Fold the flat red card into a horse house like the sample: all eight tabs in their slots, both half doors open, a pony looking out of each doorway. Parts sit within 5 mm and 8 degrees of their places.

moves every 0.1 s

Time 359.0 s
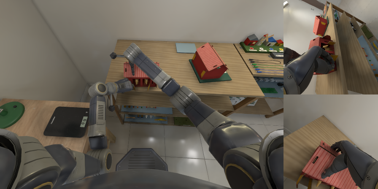C558 R488632387500600505501495600096t515490624i521601625m504602625r487599622l472596606e544599306 L479649355501585553404515477000t516460624i521449624m505453618r490460566l478461560e458630252 E500558

Lm500514489
Lm500513488
Lm500512488
Li500502499m500509489
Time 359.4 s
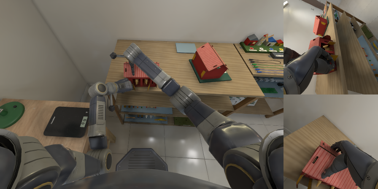C558 R488632387500600505501495600096t515490624i521601625m504602625r487599622l472596606e544599306 L479649355500585553404515477000t517460624i521449624m505466608r490460566l478461560e458630252 E500558

Lm500507490
hold
Lm500505491
hold
L500500500500499499500m500504491
L498500500502494495500m501503492
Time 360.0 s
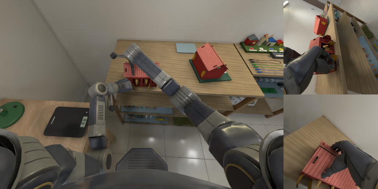C558 R488632387500600505501495600096t515490624i521601625m504602625r487599622l472596606e544599306 L478649355501584554405517475000t517460624i521448624m505468600r490460566l478461560e458630252 E500558

L497501500504489492500m501503492
L497501500504487490500m500503492
L496500501504486489500m500503492
L496500501505486489500m500503492
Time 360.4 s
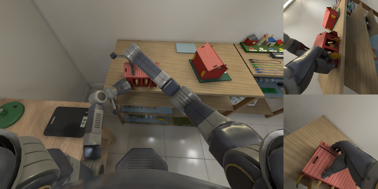C558 R488632387500600505501495600096t515490624i521601625m504602625r487599622l472596606e545599306 L477649356502581559415533458000t517460624i521448624m505469596r490460566l478461560e451631243 E500558

L497500500505487489500m500502492
L497501500505487489500m500502492
L497501500504486490500m501501492
L497501500504486490500m501501492
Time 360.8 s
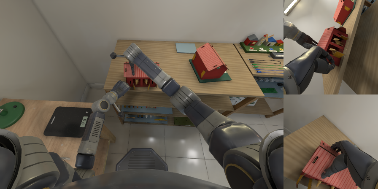C558 R488632387500600505501495600096t515490624i521601625m504602625r487599622l472596606e545599306 L475649356502576565432548445000t517460624i521448624m505469590r490460566l478461560e444630235 E500558

L497500501505486490500m501501493
L496501501504487490500m500501493
L495500502504488490500m500500493
L493499505503490491500m500500493
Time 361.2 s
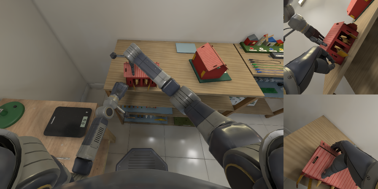C558 R488632387500600505501495600096t515490624i521601625m504602625r487599622l472596606e545599306 L473649357501572569452561437000t517460624i521448624m505468584r490460566l478461560e440629231 E500558

L493500508501493494500m500499493
L499500507m500499494
L504500504500501501500m500498494
L506500503500503503500m501498495
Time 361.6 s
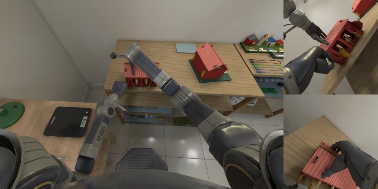C558 R488632387500600505501495600096t515490624i521601625m504602625r487599622l472596606e544599306 L473649359500572570456563436000t516460624i521449624m505466576r490460566l478461560e442629232 E500558

Rt502510502i501495501r499499500 L507500504500503503500m501498495
L507500504500502502500
L508501503500502502500i500502499
L508501503500503503500i500501499
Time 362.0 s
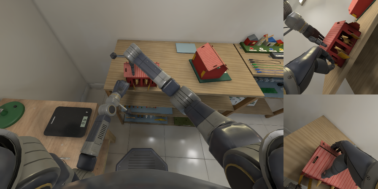C558 R488632387500600505501495600096t515490623i521602625m504602625r487599621l472596606e545599306 L476649361500572570451561438000t515461624i521451623m506465572r490460566l478461560e443630235 E500558

Rr500499500 L509500503500504504500
L509500503500504504500
L509500503500504504500i500499501
L509499502500504504500
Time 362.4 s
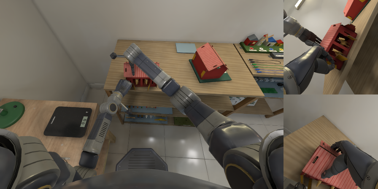C558 R488632387500600505501495600096t515490623i521602625m504602625r487599621l472596606e545599306 L479649362500572570444558441000t515461624i521451623m506465572r490460566l478461560e444630237 E500558

Rt501510503 L509499502500504504500
Rt501509502m500498500 L508499503500506505500
L508500503500506505500
Rt501510502 L505500502500500500500t501495499
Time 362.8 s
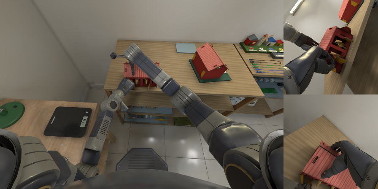C558 R488632387500600505501495600096t515490623i521601625m504602625r487599621l472596606e545599306 L482649363500572570437554445000t515461624i521449624m506465572r490460566l478461560e446630239 E500558

L502500501500494494500t501491498i500501499
L501501500500491491500t502488496
Rt501508503 L501500500500490490500t503485495
Rt501507502i500496501m499499501 L501499501500491491500t504485494
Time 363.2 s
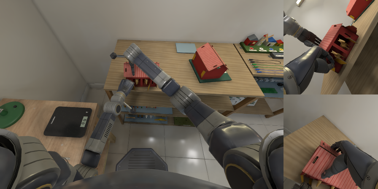C558 R488632387500600505501495600096t515490624i521602625m504602625r487599621l472596606e545599306 L482650363500572569452561437000t515457623i521447624m506465572r490460566l478461560e445630238 E500558

Rt501506502r501499500 L501499501500493493500t503490496
Rt501511503i500494502m500498501 L501499501500494494500t501497499
L501499500501496496500t501500500
Rr500498500 L501499500501498498500t501500500
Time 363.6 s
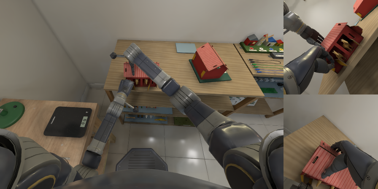C558 R488632387500600505501495600096t515490624i521602625m504603625r487599621l472596606e544599306 L482649363500572570461564434000t515458624i521447624m506465572r490460566l478461560e445630237 E500558

Rt501510502 L499500500500497496500
Rm500497500 L497501501500494494500
L495501501500493494500t502496498
L494500501500495495500t502494497
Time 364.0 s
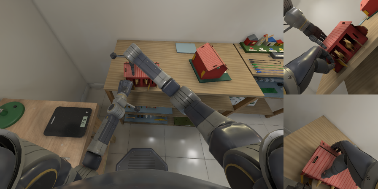C558 R488632387500600505501495600096t515490623i521602625m504602625r487598621l472596606e544599306 L481649363500572570471567431000t516459623i521448623m506465572r490460566l478461560e446630237 E500558

L493500501500496496500t501493497
L491500502500496497500t500492497i499504499
L491500502500496497500t499491498i499506498
L491500502500497497500t498491498i499507498
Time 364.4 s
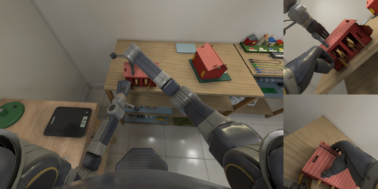C558 R488632387500600505501495600096t516491624i521602625m504603625r487599621l472596606e544599306 L479649362501572570478568430000t516457623i521449623m506465572r490460566l478461560e445630236 E500558

Rt498509502r500498501 L490500503500496497500t497491498i499508497
L490500503500496497500
Rt496508502m500496501 L489501504500496497500i500503498
Rr500499500 L490501507500496497500t500493497i500501499
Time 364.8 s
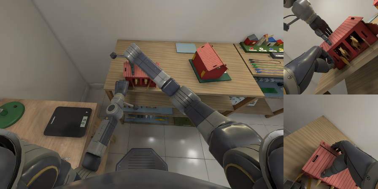C558 R488632388500600505502495600096t517491624i521603625m504603625r487599621l472596606e544599306 L475649363501572570485569429000t514457624i520449624m506464572r490460566l478461560e446630235 E500558

Rt496508502 L493501509500496497500t502496498
Ri501492502 L498501510t504496497i500502499
Rt496508502r500498501 L503500508500500500500t506494496
R502511497 L504500503500502502500t505492495
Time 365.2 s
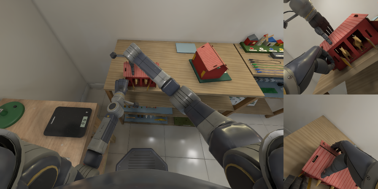C558 R488632387500600505502495600096t516491624i521602625m504603625r487599622l472596606e544599306 L475650366501572569488569429000t517458622i521448624m506465572r490460566l478461560e446630237 E500558

Rt495508502 L503499498501504504500t503493497
Rt499509502i500494501m500497500r500499500 L502499494501504505500t500497500
L503499494500504504500t499498501
L505500496500503503500t499499501
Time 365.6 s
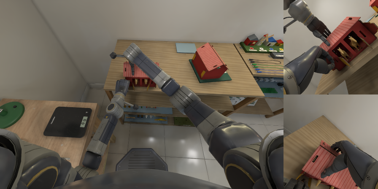C558 R488632387500600505502495600096t517491624i521602625m504603625r487599622l472596606e544599306 L477649364500572570479568430000t516458623i521447624m506465572r490460566l478461560e446630236 E500558

L506501496500502502500
L507501496500502502500
Rt498509502 L506500496500503503500t500498499
L502500495499503503500
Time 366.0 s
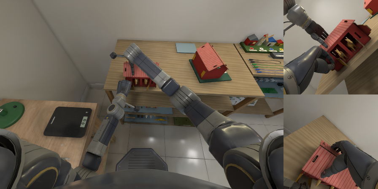C558 R488632387500600505502495600096t517491624i521603625m504603625r487599621l472596606e544599306 L479649362500572570474567431000t515459624i521448624m506465572r490460566l478461560e446630235 E500558

L499500495500503502500
L499499497
hold
hold
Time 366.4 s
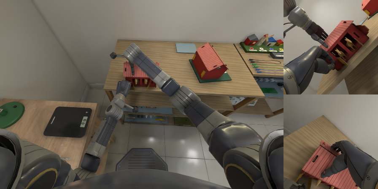C558 R488632387500600505502495600096t517491624i521603625m504603625r487599621l472596606e544599306 L479649361501572570471567432000t515459623i521448624m506465572r490460566l478461560e445630234 E500558

L499501496499501502500
L497501493500503503500
L497500493500503503500
L496499494500503503500
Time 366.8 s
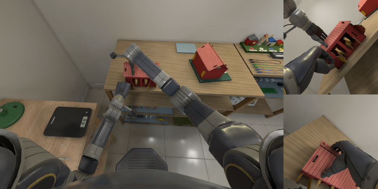C558 R488632387500600505502495600096t517491624i521603625m504603625r487599621l472596606e544599306 L477649359500572570466565432000t515459623i521448624m506465572r490460566l478461560e443629232 E500558

Rt497509502
hold
L500500500
hold
L500501499
L496502497500502501500
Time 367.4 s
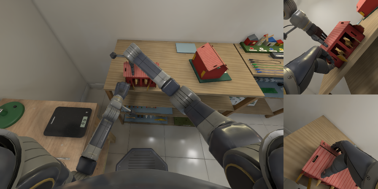C558 R488632387500600505502495600096t516491624i521603625m504603625r487599621l472596606e544599306 L477649358500572570465565433000t515459623i521448624m506465572r490460566l478461560e442629232 E500558

L490501496500504503500
L489500496500505503500e480497500
L488499497500504503500
L488498500
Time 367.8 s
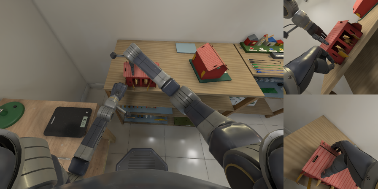C558 R488632387500600505502495600096t516491624i521603625m504603625r487599621l472596606e545599306 L472650357502572569458564435000t515459623i521448624m506465572r490460566l478461560e434628231 E500558

L490499503500500500500
L491500505500498497500
L493500506500497496500
L500500505
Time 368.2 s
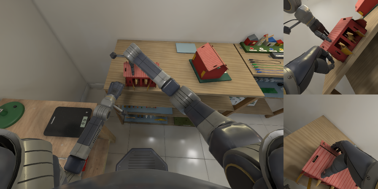C558 R488632387500600505502495600096t516491624i521603625m504603625r487599621l472596606e545599306 L468649359503572569461565434000t515459623i521448624m506465572r490460566l478461560e431627233 E500558

L506500503500500501500
L509500503500501502500
L509500503500502502500
L509500502500502502500
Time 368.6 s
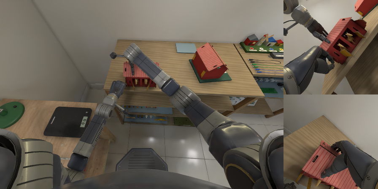C558 R488632387500600505502495600096t516491624i521603625m504603625r487599621l472596606e544599306 L471650360502572569459564435000t515459623i521448624m506465572r490460566l478461560e433628235 E500558

L509499502500502502500
L509499503500502502500
L509500503500502502500
L509501502501503503500
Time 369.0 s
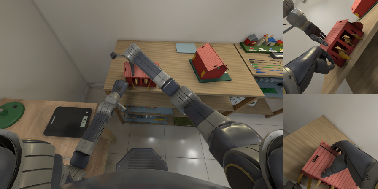C558 R488632387500600505502495600096t516491624i521603625m504603625r487599621l472596606e545599306 L474649362502572569455563436000t515460624i520450623m506465572r490460566l478461560e434629237 E500558

L509501503501505505500i500501500
L510500503500506506500
L511500502500506506500
L510500502500507506500
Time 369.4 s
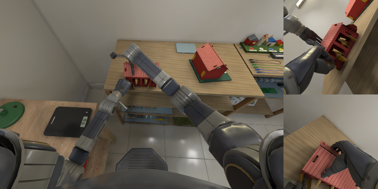C558 R488632387500600505502495600096t516491624i521603625m504603625r487599621l472596606e545599306 L479649363502572570445559441000t515460624i521450623m506465572r490460566l478461560e431628241 E500558

L508500503500506506500
Rt497508502i501492502 L505500502500500500500t503493498i500501499
L501501500500494494500t504489497
Ri501493502m501497501 L500501500500491491500t505486496
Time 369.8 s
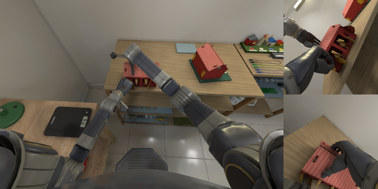C558 R488632387500600505502495600096t516491624i521602625m503603625r487599621l472596606e545599306 L480650363502572569445558441000t515459624i521449623m506465572r490460566l478461560e433629242 E500558

L501500500500491491500t505484495
L502500500500492492500t506485495
Rt497507502m500496501 L502499500500492492500t503493498
L502499500500493493500t501499499
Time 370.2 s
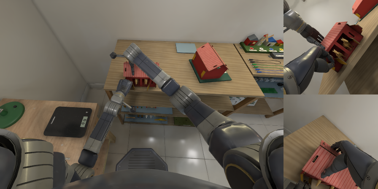C558 R488632387500600505502495600096t516491624i521602625m504603625r487599621l472596606e544599306 L480650363502572569460564434000t516455623i521446624m506464572r490460566l478461560e442630238 E500558

L501499501501496495500t500500499
L501500500500498498500t500500499
L499501500500496496500t501498499
L497501501500493493500t503496498
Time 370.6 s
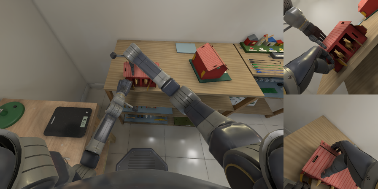C558 R488632387500600505502495600096t516491624i521602625m504603625r487599621l472596606e544599306 L480649363502572570469567432000t515459623i521448623m506465572r490460566l478461560e444630237 E500558

L495500501500492493500t504493498
L492500501500493493500t504492498
L491500502500494494500t504490497
L491500502500495496500t502488497
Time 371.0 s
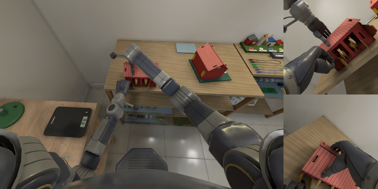C558 R488632387500600505502495600096t516491624i521603625m504603625r487599621l472596606e544599306 L477649363503572570482569430000t518458624i521448624m506465572r490460566l478461560e444630237 E500558

L491501503500496497500t500487496
L490501504500496497500t498486495
L490500506500496497500t497486494
L491500508500496496500t497486494
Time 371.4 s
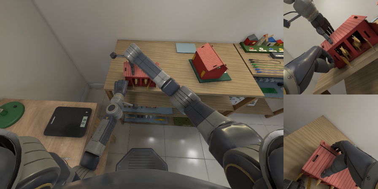C558 R488632388500600505502495600096t517491624i521603625m504604625r487599621l472596606e544599306 L474650364502572569489569428000t515457624i521447624m506465572r490460566l478461560e444630236 E500558

L495499510500497497500t499487494
L502499510t502489494
L506498506501501501500t506490495
L506498501501503503500t510492496
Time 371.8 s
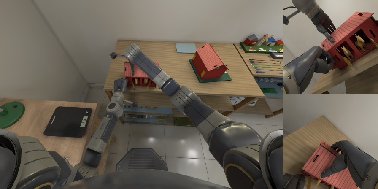C558 R488632388500600505502495600096t516491624i521603625m503604625r487599621l472596606e544599306 L474650366502572569492569428000t513455622i521448623m506465572r490460566l478461560e446630238 E500558

L503499497501504504500t506498500
L502499495501504504500t503501501
L503499495500504503500t502502501
L506501496500503503500t501501501
